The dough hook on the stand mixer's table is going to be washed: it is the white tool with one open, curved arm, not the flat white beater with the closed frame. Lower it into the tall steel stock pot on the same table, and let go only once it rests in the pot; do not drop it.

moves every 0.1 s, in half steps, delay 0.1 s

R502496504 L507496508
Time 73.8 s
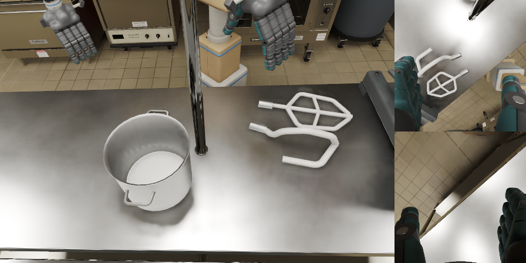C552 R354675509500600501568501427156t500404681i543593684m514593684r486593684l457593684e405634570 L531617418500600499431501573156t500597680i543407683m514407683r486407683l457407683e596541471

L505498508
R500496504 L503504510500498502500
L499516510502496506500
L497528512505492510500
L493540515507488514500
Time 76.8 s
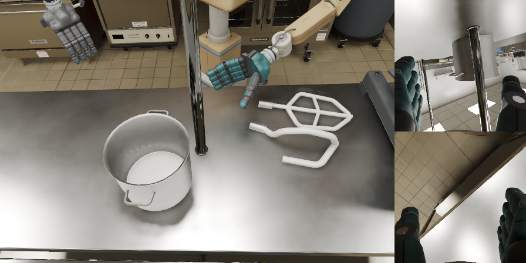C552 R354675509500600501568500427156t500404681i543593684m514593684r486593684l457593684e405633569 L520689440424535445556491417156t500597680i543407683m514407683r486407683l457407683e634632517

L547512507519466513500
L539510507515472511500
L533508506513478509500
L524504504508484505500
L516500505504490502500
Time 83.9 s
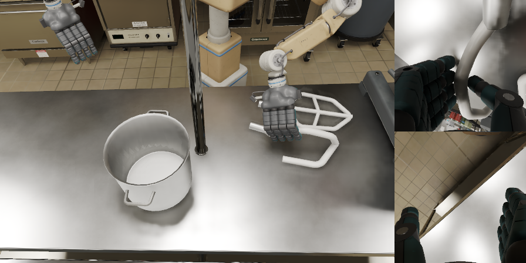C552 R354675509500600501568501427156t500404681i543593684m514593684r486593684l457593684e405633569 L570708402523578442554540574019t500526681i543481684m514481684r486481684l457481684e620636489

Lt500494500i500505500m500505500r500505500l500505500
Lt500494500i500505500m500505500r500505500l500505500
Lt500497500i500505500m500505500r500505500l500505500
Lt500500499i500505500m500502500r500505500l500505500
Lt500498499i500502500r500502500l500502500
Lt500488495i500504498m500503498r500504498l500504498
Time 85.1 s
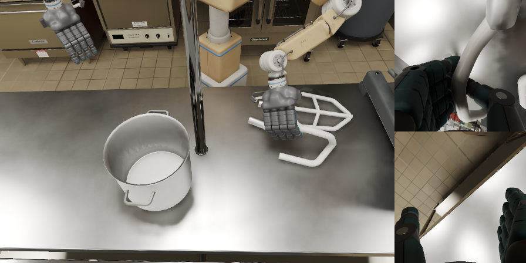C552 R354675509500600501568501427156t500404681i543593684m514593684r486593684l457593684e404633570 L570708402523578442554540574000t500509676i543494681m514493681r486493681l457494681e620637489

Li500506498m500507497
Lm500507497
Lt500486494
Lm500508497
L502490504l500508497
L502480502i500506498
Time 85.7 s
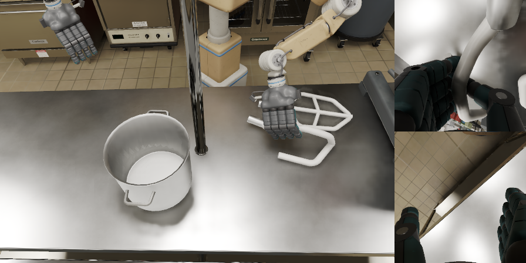C552 R354675509500600501568501427156t500404681i543593684m514593684r486593684l457593684e404634570 L569708402523578442554540574000t500509677i543494681m514494681r486494681l457494681e620636489

L504464500t500485493m500508496
L504444498500498500500i500506497m500509496r500507497
L500424500502494500500l500508496
L486406507504490500500
L475394514508484499500
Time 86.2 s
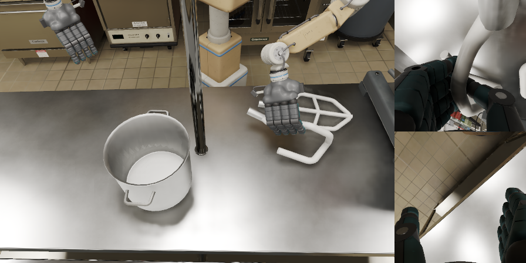C552 R354675509500600501568501427156t500404681i543593684m514593684r486593684l457593684e404634570 L570698401523578442553540575000t500510677i543495681m514495681r486495681l457495681e622623482

L462392527510482501500
L453396540510480503500t500482491m500506497l500508496
L448408552512480505500i500506498l500506498
L446418560513482509500
L443426564511484511500
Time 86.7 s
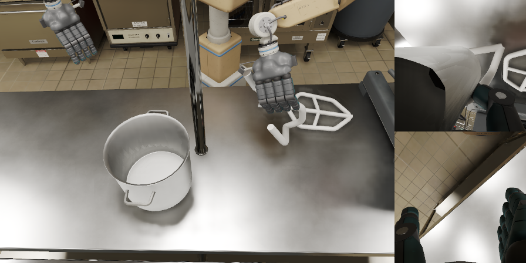C552 R353675509500600501568501427156t500404681i543593684m514593684r486593684l457593684e404634570 L559673408529584453538534586000t500509677i543495681m514495681r486495681l457495681e616599467

L441432571511486515500i500507497m500507497l500507497
L437440573513488517500
L433446573513490519500
L429454571512490523500
L425458568510492527500
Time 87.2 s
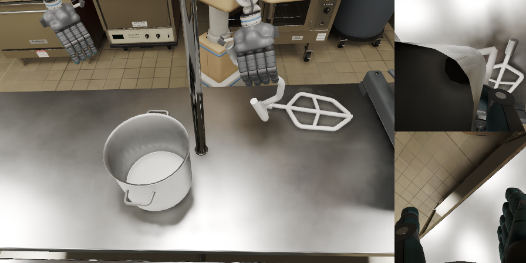C552 R354675509500600501568501427156t500404681i543593684m514593684r486593684l457593684e405634570 L541658426521592466523530593000t500509677i543495682m514495682r486495682l457495682e609597460

L420460562510494529500
L414460557510494531500
L409462549508492533500
L405462539507492536500
L404458527507492538500
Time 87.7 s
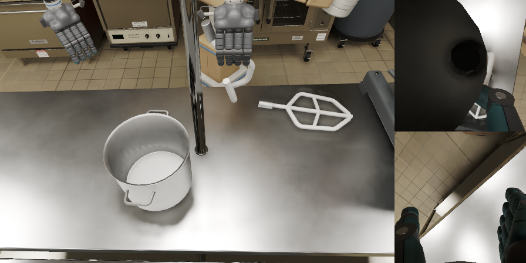C552 R354675509500600501568501427156t500404681i543593684m514593684r486593684l457593684e405634570 L518649441498596474508527596000t500509677i543495682m514495682r486495682l457495682e598609454

L403456519507492538500
L402452509505490538500
L404450501503488536500
L407448493505484536500
L409448485505482534500
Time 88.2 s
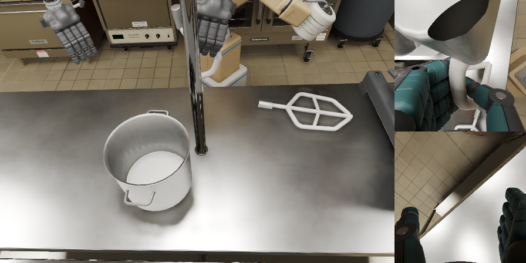C552 R354675509500600501568501427156t500404681i543593684m514593684r486593684l457593684e405634570 L491639444469592476491522597000t500509677i543495682m514494682r486494682l457495682e579624450

L412444476503480534500
L414442470502478532500
L417444460502476530500
L420446454504474526500
L424446445504470524500
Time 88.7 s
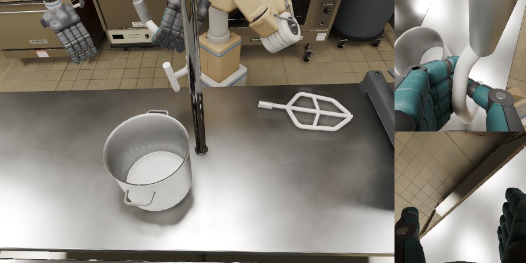C552 R354675509500600501568501427156t500404681i543593684m514593684r486593684l457593684e405634570 L466626435449581471468513594000t500509677i543495682m514494682r486494682l457495682e556632449

L429448439504468522500
L435454433501466518500
L441458428501464514500
L449464428501462510500
L455468427500462506500
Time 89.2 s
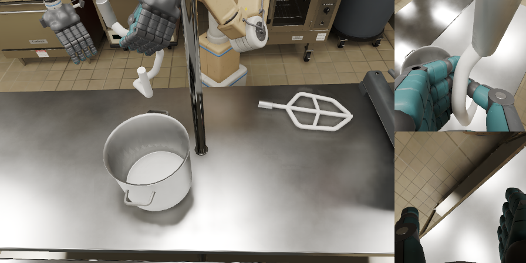C552 R354675509500600501568501427156t500404681i543593684m514593684r486593684l457593684e405634570 L447616417446574460441501580000t500509677i543495682m514494682r486494682l457495682e532632451

L462474427500460500500
L471476428500460498500
L479478431498462494500
L485480433495462492500
L493482436493462490500
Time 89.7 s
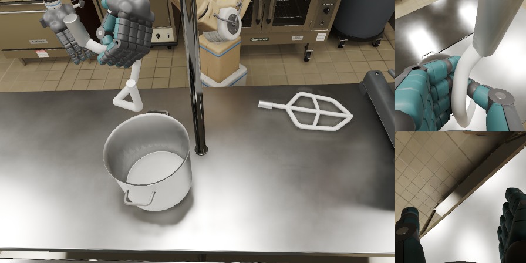C552 R353675509500600501568501427156t500404681i543593684m514593684r486593684l457593684e405634570 L437611396464576446417500555000t500509677i543495682m514494682r486494682l457495682e511624454

L499482438493462488500
L507482437493464486500
L514482439491466487500
L518488445491470489500
L521492452491474491500
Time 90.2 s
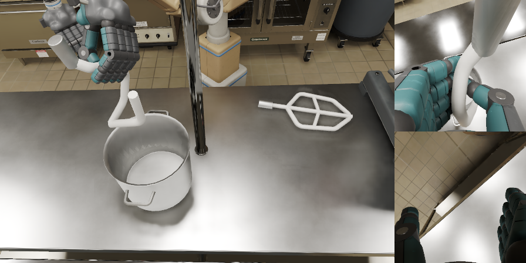C552 R353675509500600501568501427156t500404681i543593684m514593684r486593684l457593684e405635570 L437609379493576436404512525000t500509677i543494682m514494682r486494682l457495682e497610458

L521494462491480493500
L518494475492486497500
L513492489496492498500
L508492499
hold
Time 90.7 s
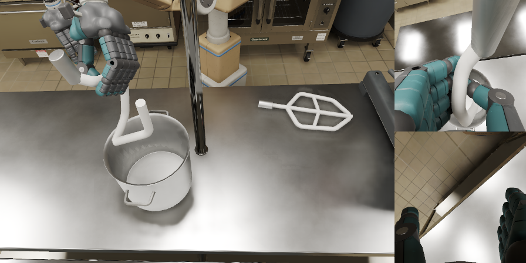C552 R353675509500600501568501427156t500404681i543593684m514593684r486593684l457593684e405635570 L440610369508573432402519508000t500509677i543494682m514494682r486494682l457495682e494602459

L504492506498500500500
hold
L504496506
L504514506500506500500
L507538508502512500500
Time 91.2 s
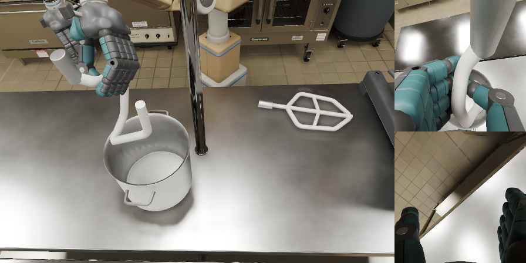C552 R353675509500600501568501427156t500404681i543593684m514593684r486593684l457593684e405635570 L441610369508573432402519508000t500509677i543494682m514494682r486494682l457495682e494603459

L511568507504516502500
L513586509506520502500
L515598515506522502500
L515594517506522502500
L516594521506522502500
